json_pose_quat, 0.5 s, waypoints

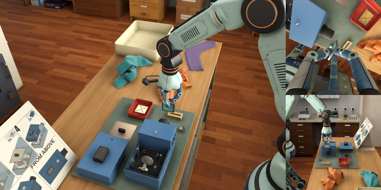R 419 -119 978, -1 -1 -100, 11 -99 0, 3, tips 0 -11 147, 7 6 145, -6 6 146. Base. Camera 136 634 1679, 36 -68 -64, -89 -45 -2
{"arm": {"position": [0.419, -0.119, 0.978], "rotation": [0.002, 0.999, 0.053, -0.006], "gripper": 0.003, "thumb": [0.000, -0.011, 0.147], "index": [0.007, 0.006, 0.145], "middle": [-0.006, 0.006, 0.146]}, "base": [0.000, 0.000, 0.000]}

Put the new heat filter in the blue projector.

{"arm": {"position": [0.417, -0.001, 0.996], "rotation": [0.001, 0.998, 0.056, -0.007], "gripper": 0.000, "thumb": [0.000, -0.003, 0.142], "index": [0.002, 0.001, 0.142], "middle": [0.001, 0.000, 0.142]}}
